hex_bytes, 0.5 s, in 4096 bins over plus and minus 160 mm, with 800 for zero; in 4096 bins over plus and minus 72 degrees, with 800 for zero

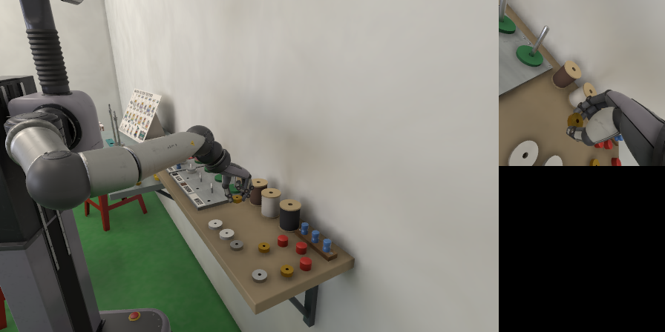R -35 381 716, 1 100 0, 89 0 46, 20, tips 12 22 105, 20 55 106, 5 55 105, -8 36 47. Base. Camera 462, 0 38 93, 100 1 0

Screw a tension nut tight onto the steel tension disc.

F3F8947AC8098024FFEED800800800800800800800800800800800800800800800
